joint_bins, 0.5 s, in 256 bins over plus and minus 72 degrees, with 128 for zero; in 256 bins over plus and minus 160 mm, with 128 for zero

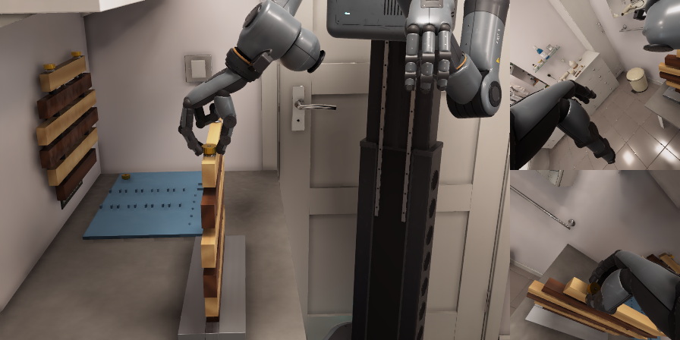R joints 62 4 -43 49 9 -102 102, 699 -73 351, 0 0 -100, 45 -89 0, 19, tips 16 28 123, 25 63 124, 6 63 124, -13 42 57. L joints 20 8 -12 128 -10 -115 30, 509 216 464, 0 0 -100, -94 -33 0, 96, tips 17 13 122, 29 -106 123, 6 -107 125, -18 -107 121. Torso joints 896. Camera 1424 490 627, -79 -51 -33, -54 84 -2

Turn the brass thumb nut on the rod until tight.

109 152 124 173 134 154 78 70 127 120 129 128 132 128 128 133 129 128 128 128 128 128 128 128 128 128 128 255 128 128 128 128 128 128 128 128 128 128 128 128 129
